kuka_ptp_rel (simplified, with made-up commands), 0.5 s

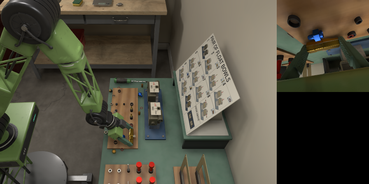R joints 5 32 139 -1 -26 0, 714 -52 907, 57 -4 -82, 7 100 0, 79. Torso joints 610. Base. Camera 706 -615 1866, 5 66 -75, 100 -7 1

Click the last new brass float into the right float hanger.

PTP_REL {A1 -0.26, A2 -4.35, A3 -2.84, A4 0.34, A5 10.56, A6 -0.11}
GRIP(69.5)
